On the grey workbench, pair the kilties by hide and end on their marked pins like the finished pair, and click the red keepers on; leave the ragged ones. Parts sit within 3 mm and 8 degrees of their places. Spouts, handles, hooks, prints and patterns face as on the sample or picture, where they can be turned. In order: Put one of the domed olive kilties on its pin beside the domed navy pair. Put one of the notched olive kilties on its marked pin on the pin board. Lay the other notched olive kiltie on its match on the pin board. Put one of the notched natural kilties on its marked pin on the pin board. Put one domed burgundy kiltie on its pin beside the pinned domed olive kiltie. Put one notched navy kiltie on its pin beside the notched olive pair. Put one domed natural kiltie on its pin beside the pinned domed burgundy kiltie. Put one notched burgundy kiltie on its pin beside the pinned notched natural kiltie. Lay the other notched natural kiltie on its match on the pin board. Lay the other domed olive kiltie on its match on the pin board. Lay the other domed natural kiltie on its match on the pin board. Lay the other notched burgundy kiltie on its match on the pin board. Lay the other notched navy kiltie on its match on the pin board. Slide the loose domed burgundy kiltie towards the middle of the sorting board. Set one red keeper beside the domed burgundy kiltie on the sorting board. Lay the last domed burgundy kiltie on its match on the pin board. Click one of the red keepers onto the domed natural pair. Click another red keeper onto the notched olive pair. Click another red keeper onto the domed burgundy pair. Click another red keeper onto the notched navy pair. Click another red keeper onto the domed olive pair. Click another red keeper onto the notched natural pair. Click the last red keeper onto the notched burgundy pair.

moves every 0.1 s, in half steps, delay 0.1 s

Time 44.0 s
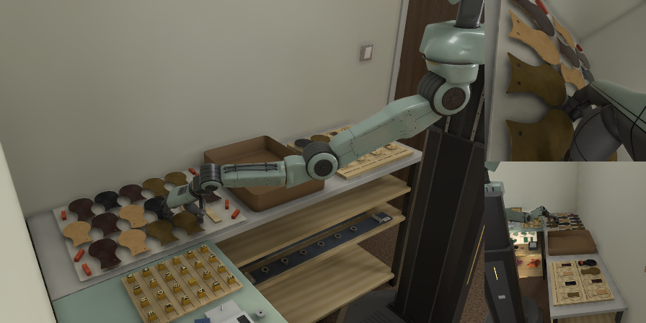C526 R448705565505592538403496522099t519497648i530615650m508615650r486549579e560642546

Ri500495500m500495500
Rt500504500i500495500m500496500
R500502500t501503500i500499500m500499500
Rt501507501i500497501m500498500r500500499
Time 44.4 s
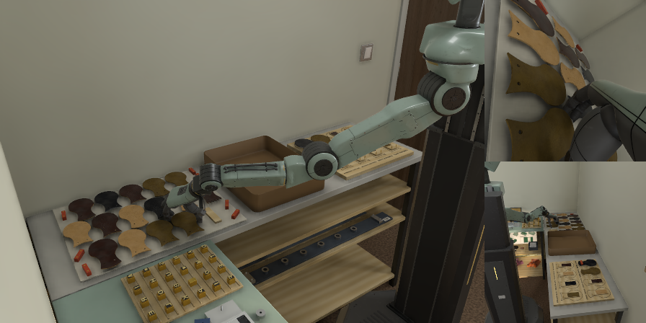C526 R448705565505592538403496522091t519502648i530612650m508610650r486549579e560642546

Rt501509501i500496501m500497500r500500496
hold
Ri500495500m500497500r500500497
Rt501506500i500494500r500500497
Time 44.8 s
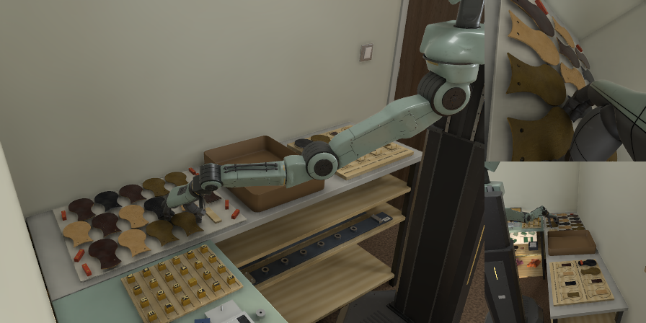C526 R448705565505592538403496522087t519505649i530612650m508608650r486549577e560641546

Rr500500497
Rt501503500i500497500r500501497
R500500500r500501497
R500496500t501501500r500501500
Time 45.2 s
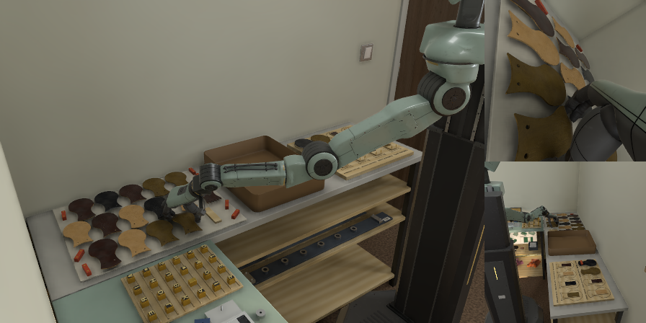C526 R447705565505592538403496522080t519508649i530609650m508606650r486549572e560641546

R500488500r500500502
R500474500t499500500r500499503
R500452500r500499503
R504434502502500499500r500499503
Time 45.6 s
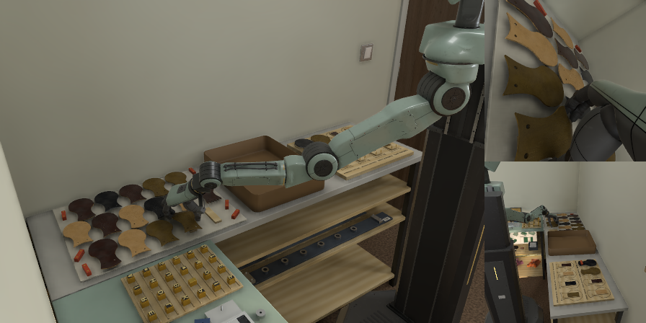C526 R447702565505592538403496522081t519508649i530609650m508606650r487550573e561642546

R513422509t500501500
R524418519503500497500i500499500r500500502
R536428530502498496500t501501500
R548442538502498496500r500500502
